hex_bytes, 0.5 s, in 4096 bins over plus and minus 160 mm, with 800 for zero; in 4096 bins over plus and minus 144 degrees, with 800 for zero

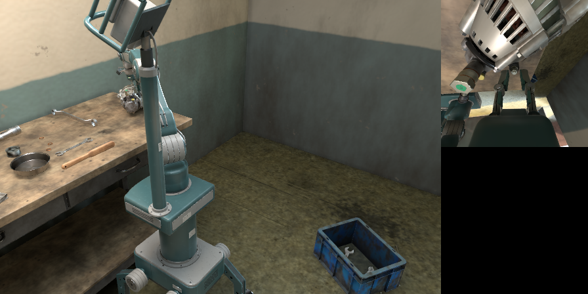R -433 711 1872, 19 98 5, 44 -13 89, 19. Base. Camera 1748, 1 49 87, 100 -1 0

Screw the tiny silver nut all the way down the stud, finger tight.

82382B7FE8067FA487CAF800800800
